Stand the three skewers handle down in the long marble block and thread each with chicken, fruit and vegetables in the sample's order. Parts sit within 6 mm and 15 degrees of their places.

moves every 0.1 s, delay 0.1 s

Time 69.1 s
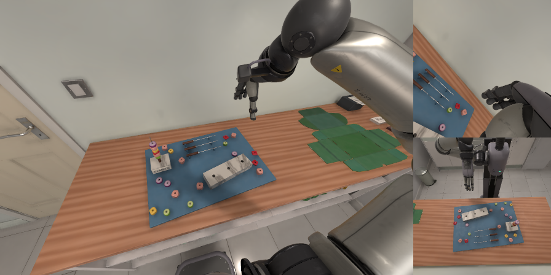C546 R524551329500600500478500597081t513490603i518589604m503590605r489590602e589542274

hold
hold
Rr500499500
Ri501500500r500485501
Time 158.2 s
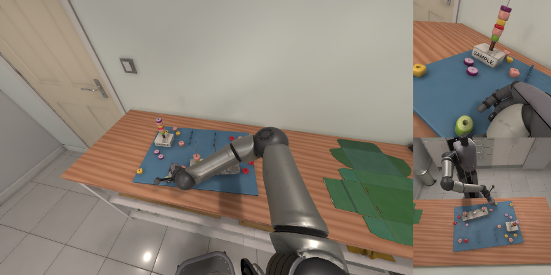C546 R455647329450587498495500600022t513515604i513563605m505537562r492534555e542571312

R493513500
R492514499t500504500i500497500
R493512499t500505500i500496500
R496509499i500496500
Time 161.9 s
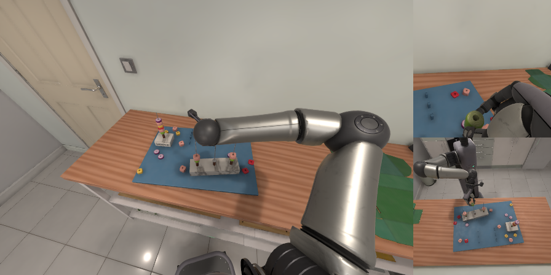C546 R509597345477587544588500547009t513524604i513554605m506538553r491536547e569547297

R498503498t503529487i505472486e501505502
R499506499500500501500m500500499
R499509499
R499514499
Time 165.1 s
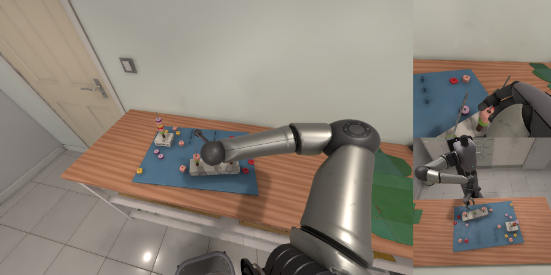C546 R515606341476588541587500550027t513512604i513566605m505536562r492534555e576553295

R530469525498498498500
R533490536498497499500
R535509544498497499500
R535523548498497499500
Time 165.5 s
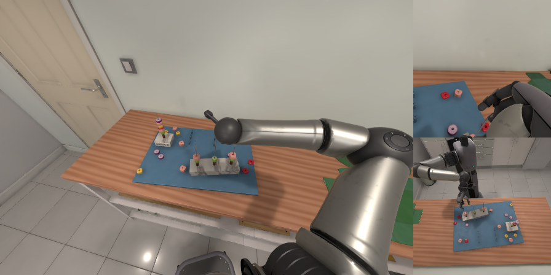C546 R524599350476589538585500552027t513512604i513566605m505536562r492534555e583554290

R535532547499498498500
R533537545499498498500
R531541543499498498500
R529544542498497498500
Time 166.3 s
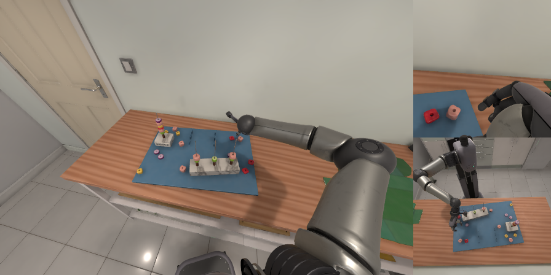C546 R547627381477592532582500557027t513512604i513566605m505536562r492534556e581564295

R517549533498498499500e478525521
R511544528
R505536520500499499500
R500525512
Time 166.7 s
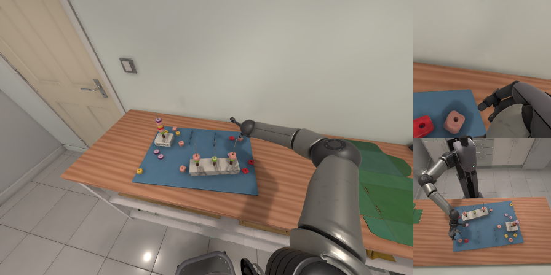C546 R552643391477593530581501559027t513512604i513566605m505536562r492534556e573572301

hold
hold
hold
hold
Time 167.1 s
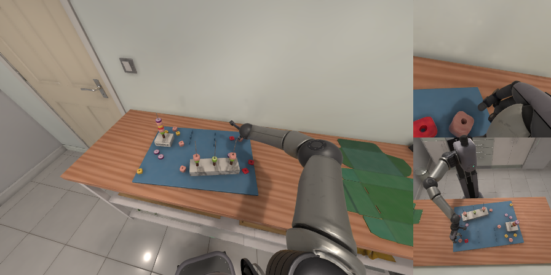C546 R552646393478593530580500559027t513512604i513566605m505536562r492534556e572574303

R498504501
R497510503
R496514505
R495514505t500504500i500496500
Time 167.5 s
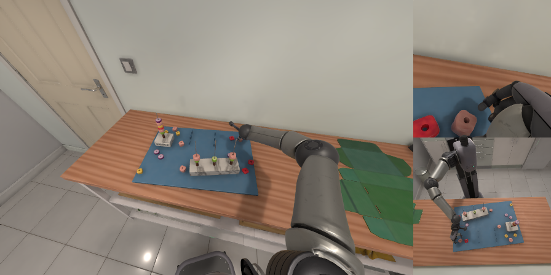C546 R552650394478593530581500559027t513512604i513566605m505536562r492534556e570575304

R496512504t500505500i500495500
R497508502t500505500i500495500
R498504501t500504500i500495500
Rt500504500i500495500
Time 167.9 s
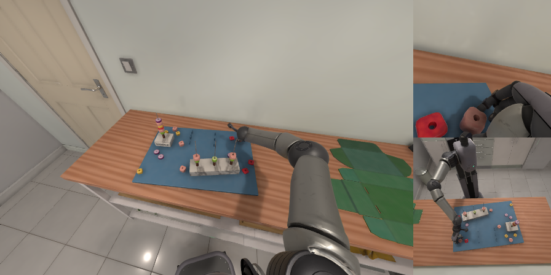C546 R551653395478593530581500559019t513517604i513561605m505536562r492534556e567578305

Ri500495500
R499497498t500503500i500495500
R498488497t500499500i500499500
R497476495t500505499i500495498r500500499
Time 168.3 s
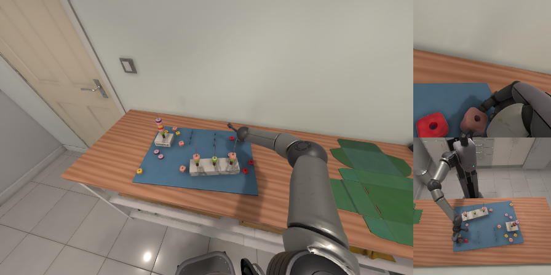C546 R551652395478593530581500559016t513519604i513558606m505536562r492534556e567577305

R491461489t500511498i501489497m500500498r500500498
R484451481t501516496i502486496m501500497r500500497
R477447472
R471448465t502515496i502486496m500500497r500500498
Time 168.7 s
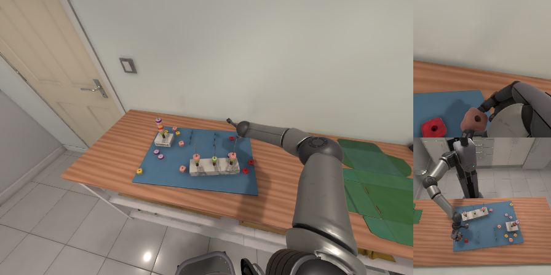C546 R546638390478593530581500559013t513521604i513556605m506536559r492534553e572569302

R467452461r500500498
R466454459m500500497r500500498
R465455458r500500498e509482489
R465455458e505483491
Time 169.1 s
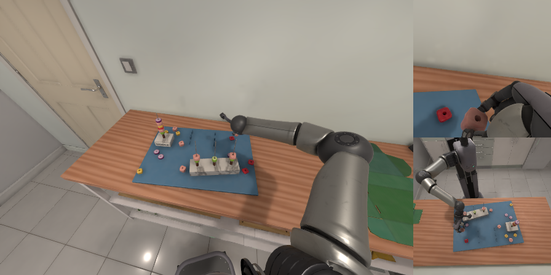C546 R534620375478593531581500559013t513521604i513556605m506536556r492534550e577561297

R464455458m500500498r500500498e502483493
R464455458
R463456457
R463459456m500501498r500501499
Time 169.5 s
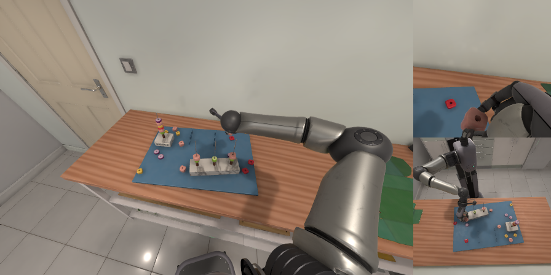C546 R522605362478592531581500559013t513521604i513556605m506536554r492534549e577554295

R463466456
R464474457
R469484464
R476492472r500501499
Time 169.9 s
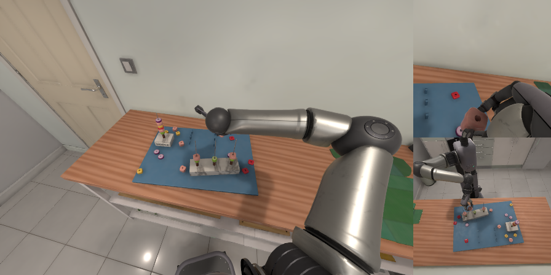C546 R512597349478593531581500559013t513521604i513556605m506537553r492535548e573548296

R486497483
R493499492
hold
hold
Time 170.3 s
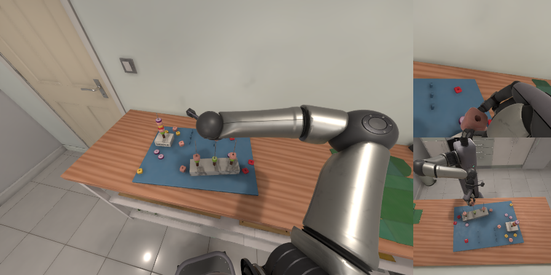C546 R509597345478593530581500559013t513521604i513556605m506537553r492536547e570546296

hold
R499502499t501517495i502483494r500501500
R499505499t502518495i503482494
R499508499t501519495i503481494
R499510500
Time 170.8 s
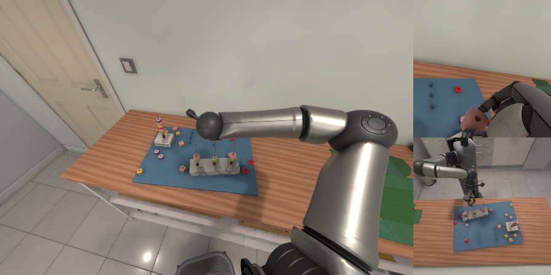C546 R509598345478593530581500559013t513521604i513555605m506537553r492537547e570547296

R499514500i503482494
R499519499
R499530499
R499541499e495517510
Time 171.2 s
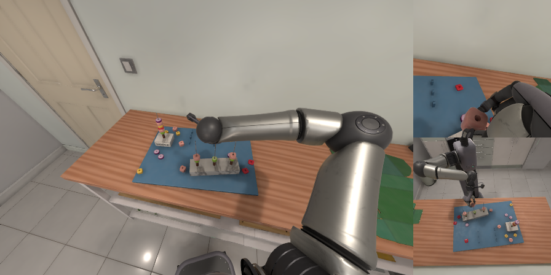C546 R509603345478593530581500559012t513522604i513556605m506537553r492537547e570548298

R499548500e494521512
R499551500
R499552499
R499551499
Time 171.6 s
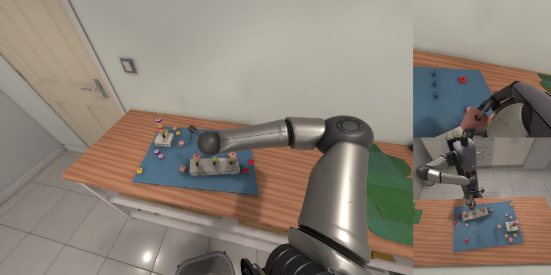C546 R509619346478593531581500559012t513522604i513556605m506537553r492537547e568555302

R499541499
R499529499
R499517499
Rt502514496i502486496
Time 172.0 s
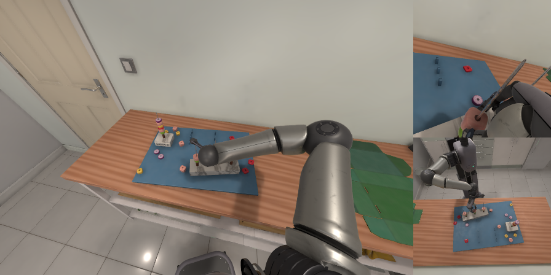C546 R509630345478593530581500559012t513522604i513556605m506537553r492537547e566559304

Rt500505499i500495499
R499503500t500499500i500501500
R499503500t499498500i500502500
Rt499497500i500503500
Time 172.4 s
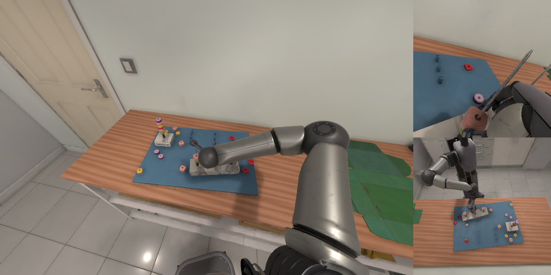C546 R509631345478593530581500559015t513520604i513558605m506537553r492537547e565559304

Rt499496500i500503500
Rt500496500i500505500m500499504r500498503
Rt500497500i500503500m500499506r500498505
Rt500499500m500499507r500498506
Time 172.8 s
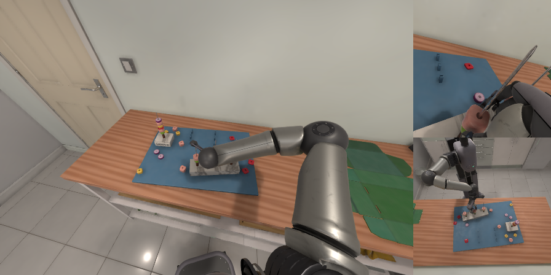C546 R509631345478593530581500559021t513516604i513562605m506537555r492535549e565559304

R499494499t500499500i500501500m500500505r500499505
R499484499m500500504
R501470498500498500500r500500502
R502455497500494500500
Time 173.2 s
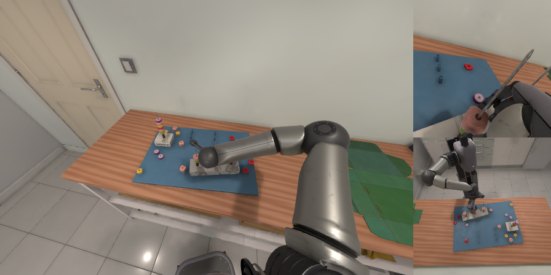C546 R509628345478593530580500559022t513515604i513563605m506536561r492534554e567557303

R504445495500488500500e527484478
R507439493500484500500
R512439490500481500500
R517442485500480499500
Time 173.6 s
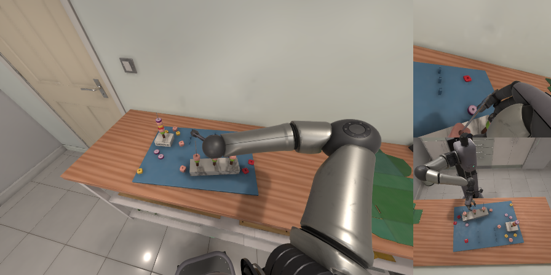C546 R510610344474593527572500570022t513515604i513563605m506536562r492534555e577552294

R524456480500480499500
R531475475500481500500
R536496475500482500500
R539513479500483500500
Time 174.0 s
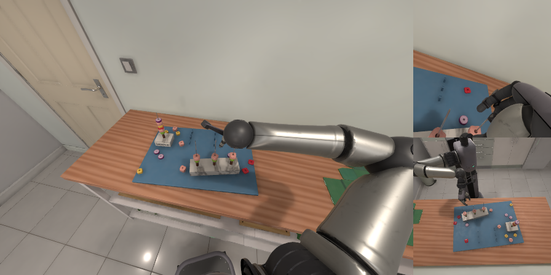C546 R519597337468593520554500584022t513515604i513563605m506536562r492534555e593558279

R535522485500485500500
R528522492500488500500
R517517496500492499500
R508509499
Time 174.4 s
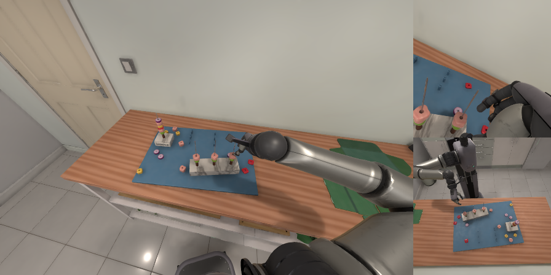C546 R531604332465593514538500593022t513515604i513563605m506536562r492534555e602574266

hold
hold
R500500500500500500500
hold
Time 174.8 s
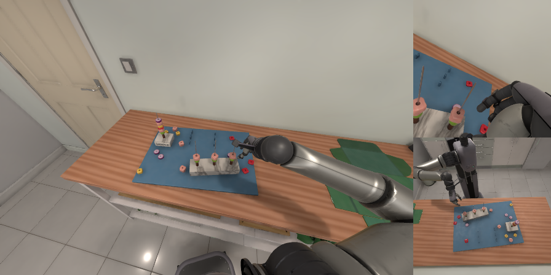C546 R532605332466593514537500593022t513515604i513563605m506536562r492534555e602576264

hold
hold
Rt500497501i499504501
Rt500490501i499512501
Rt500481501i500520500
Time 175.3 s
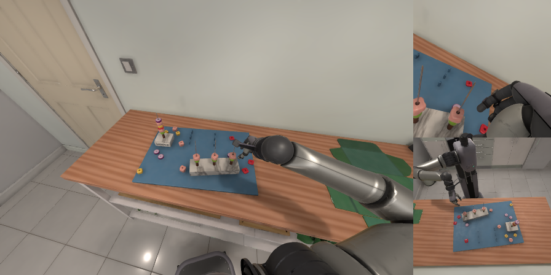C546 R532605332465593514537500593025t513513605i513566606m506536562r492534555e603576264

Rt500479499i500520498
Rt500484498i501513497
hold
hold
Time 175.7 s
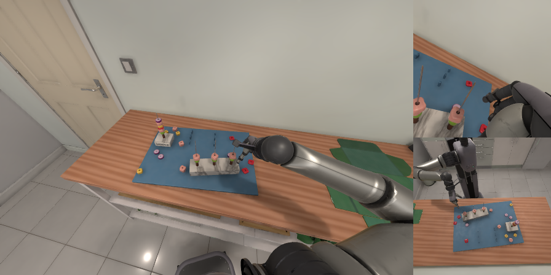C546 R532605332465593514537500593058t513491604i513586605m506536562r492534555e603576264

hold
Ri500504499
hold
hold
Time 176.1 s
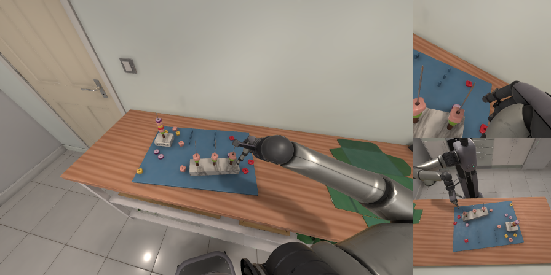C546 R532605332465593514537500593060t513490603i513588604m506536562r492534555e603576264

hold
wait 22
R504508503500499500500t500507501i500496501
R510518506500497500500t500511498i499490497
R518533510500491500500t500514493i500488493
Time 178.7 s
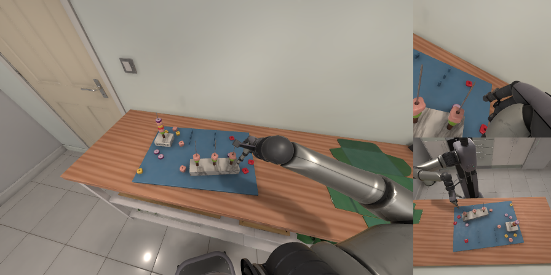C546 R534608333465593513535500594047t513498603i512579605m506536562r492534555e603577263

R523544512500485500500t500513488i500489489
R526554513500480500500t500511489i500490489
R527558514500478500500t500504497i500497498
R527559514500477500500t500503499i500497499m500501499r500500499
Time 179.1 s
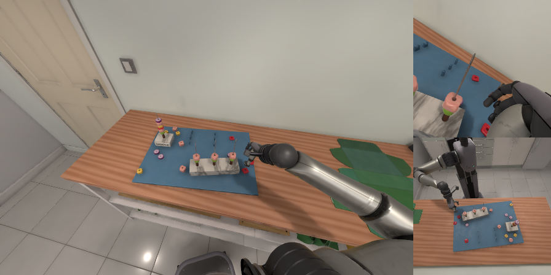C546 R543626338463593504512501599030t513510593i513569595m506536562r492534555e604585255

R526559514500477500500t500502498i500498498m500501500r500500501
R522558512501479500500t500501497i500498496
R516554510501481500500t500502498i500499498r500500501
R508544507501486500500i500499499
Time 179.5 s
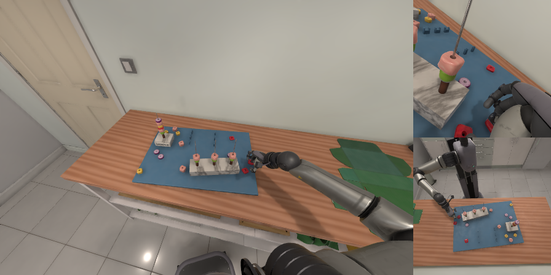C546 R549644341462592495490501600028t513512591i513567592m506537562r492534556e604584257

R501532504501491499500t500504499i500495499r500500499
R497518501t500501500i500498500
Rt500503499i500497499
R498502499t500499500i500501500
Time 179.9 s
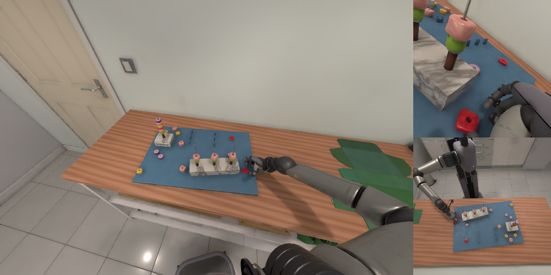C546 R550652342463593493482500598024t513514590i513564591m506537562r492534555e603580262

hold
hold
R499499500
R498501500
R496504499500499500500
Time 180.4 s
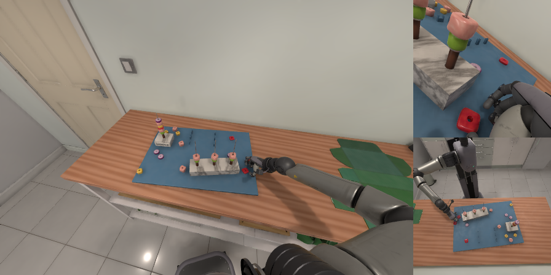C546 R550653342463593493482500598025t513514590i513565591m506537562r492534555e603580263

R494507499
R492509499
R493509499t501504500i501495500
R494508499
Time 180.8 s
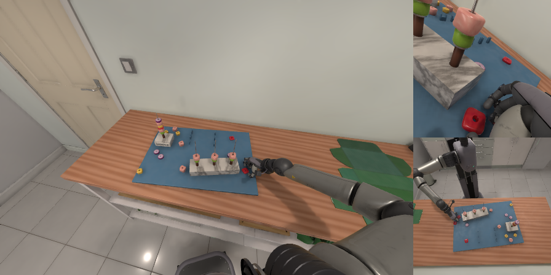C546 R548656341463593493481500598024t513514590i514564591m506537562r492534555e602579266

hold
R497502499t500502500i500495500
Rt500502500
Ri500496500
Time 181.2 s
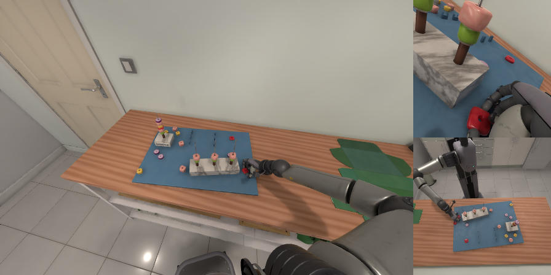C546 R547657341463593493482500598017t514518590i514558591m506537562r492534555e601578267

Rt500500499i500499500
Rt500504499i500496499m500500499r500500499
Rt500507498i501493497m500500497r500500497
Rt501508498
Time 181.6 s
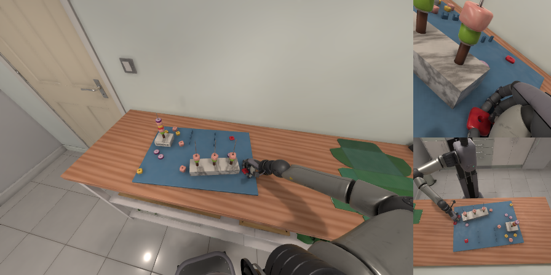C546 R547657341463593493482500598015t514519590i514556591m506537560r492534553e601578267

R500494499t501509498i502491497m500500497
R499484499m500500497r500500498
R498469499t501509497r500500498
R496454497m500500497r500500498
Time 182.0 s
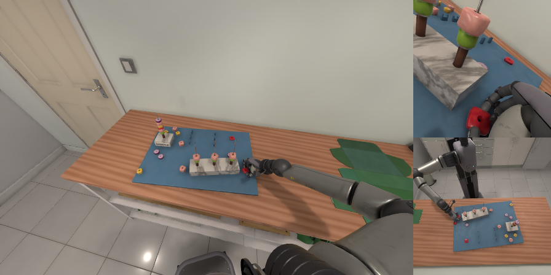C546 R547653341463593493482500598014t514520591i515555591m506537557r492534551e602580264

R493443495
R490438492500501500500i501491497m500500498r500500498
R486437489499503500500m500500498
R482438486498505500500
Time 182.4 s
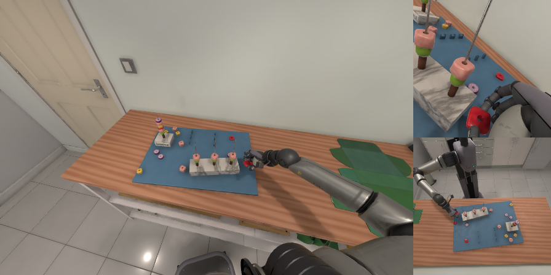C546 R544633339463593493483500599013t514521591i515556592m506537554r492534549e604584256

R477440483497507500500i501491496m500501498r500501499
R472442481496509500500
R467446484496510500500
R462450492496509500500r500501499
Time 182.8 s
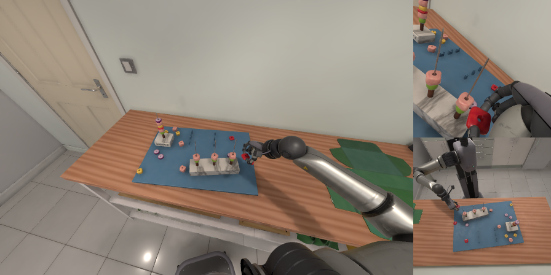C546 R536613333462592493492504600014t514521591i515556591m506538553r492535548e604583257

R458458507496509500500
R455469523496509500500
R453481532496509500500
R452490533497509500500e465454551
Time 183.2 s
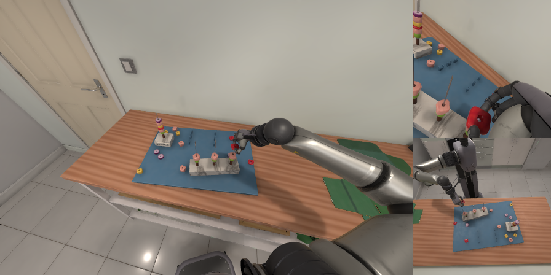C546 R520601340462592493504510599014t514521591i515556591m506538553r492536547e598566273

R455496525498507500500
R462499515
R474500507
R486500502
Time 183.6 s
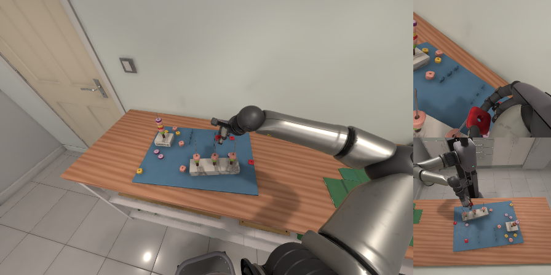C546 R508600345462592493509511599014t514521591i515556591m506538553r492536547e588556285

hold
hold
hold
R500501500500501500500t501513494i502487494m500500501
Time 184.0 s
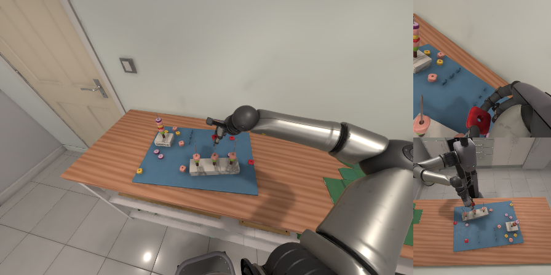C546 R507600346461592494509511599014t514521591i515556591m506538553r492536547e587556286

R501503500t502517492i503484492
R502504499
R501504499t502518491i502482491
R500506499t502519491m500500499
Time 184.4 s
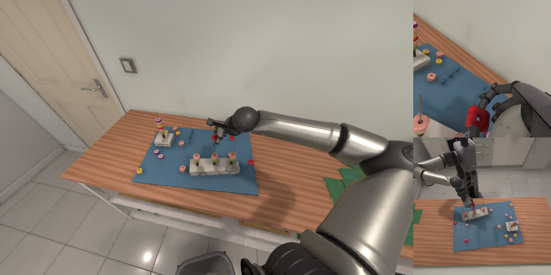C546 R508602346461592494510511599013t514521591i519555591m506538553r492536547e588556286

R499509499
R499514499
R499519499
R499532499
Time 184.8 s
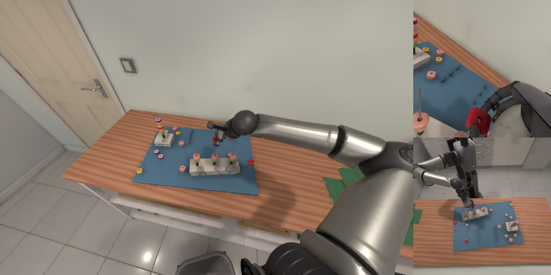C546 R508607346461592494510511599012t515521592i515554591m506538552r492536547e588557286

R499545500t502519490i503485492
R499554500
R499555500
R499544499
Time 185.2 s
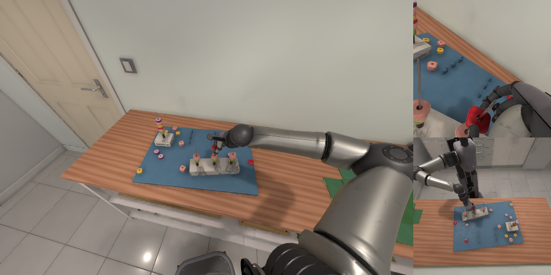C546 R508621346461592494510511599012t515522591i517554591m506538552r492536547e587561289

R499531499
R499517499
R499508500t501514493i500487494
R499502500t500505498i499495499
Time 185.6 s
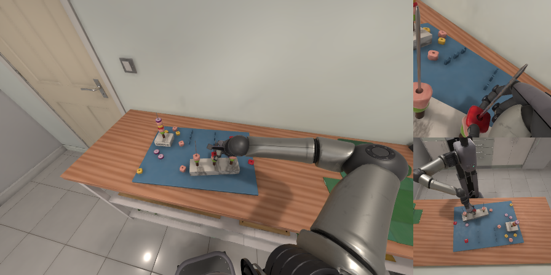C546 R508629346461592494510511599011t515522591i517554591m506538552r492536547e586563290

R499501500t500499500i500501500
R499500500t499497500i500502500
Rt499496500i501503500
Rt499495501i500503500
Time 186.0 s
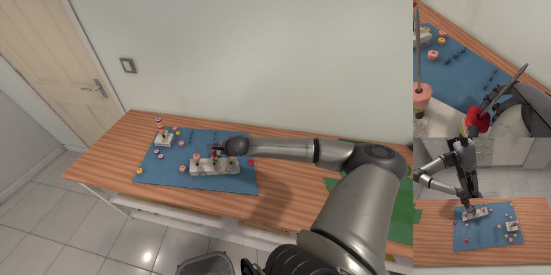C546 R508629346461592494510511599016t515519591i517556591m506538552r492536547e586563290

R499500499t498493500i499508500m500499504r500499504
Rt499496499i498507500m500498506r500498505
Rt499499498i497505500m500499507r500498505
R499493499t500501499m500500505r500499504
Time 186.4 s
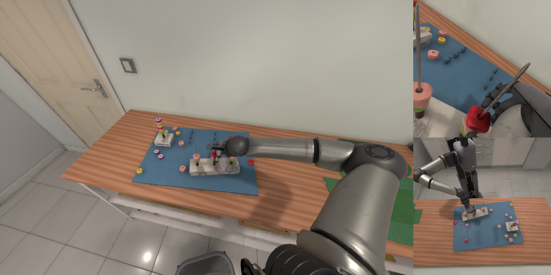C546 R508629346461592494510511599024t514514591i515564591m506536559r492534552e586563290

R500482499i498500500m500500504r500500503
R502466500
R504450500e509490487
R508439500r500500501e510491485
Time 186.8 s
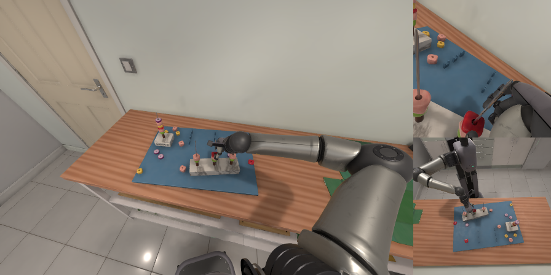C546 R509617346461592494510511599023t514515590i514564591m506536562r492534555e588561288

R514434500
R522439501500501499500
R532451502501503499500
R543473504502506499500
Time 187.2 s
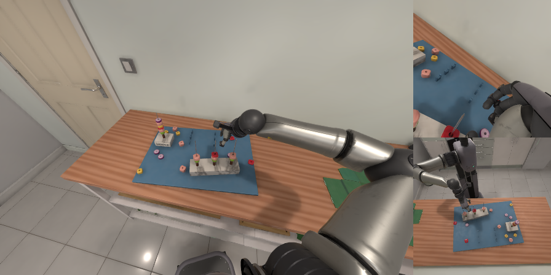C546 R518598347462592496512510599023t514515590i514564591m506536562r492534555e592559281

R552496505503509499500
R557517506504510499500
R557531506504511499500
R554541506504511499500
